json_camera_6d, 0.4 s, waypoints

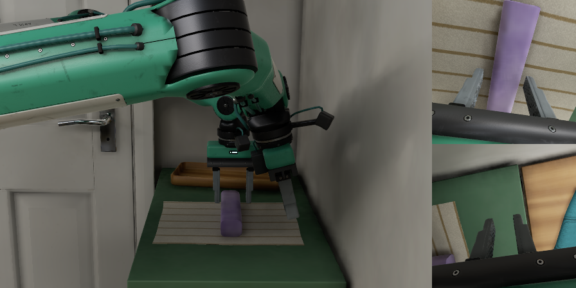R 130 112 1027, 25 94 23, -1 24 -97, 26. L 37 115 1279, 0 97 25, -100 0 1, 57. Base. Camera 1332, 1 -97 -24
{"right": {"position": [0.130, 0.112, 1.027], "rotation": [0.968, -0.242, -0.072, -0.011, 0.243, -0.970], "gripper": 0.026}, "left": {"position": [0.037, 0.115, 1.279], "rotation": [-0.007, 0.245, -0.969, -1.000, -0.002, 0.006], "gripper": 0.057}, "base": [0.000, 0.000, 0.000]}

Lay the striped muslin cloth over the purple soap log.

{"right": {"position": [0.130, 0.112, 1.029], "rotation": [0.968, -0.242, -0.072, -0.011, 0.245, -0.970], "gripper": 0.026}, "left": {"position": [0.073, 0.094, 1.300], "rotation": [0.441, 0.149, -0.885, -0.894, 0.152, -0.420], "gripper": 0.045}, "base": [0.000, 0.000, 0.000]}
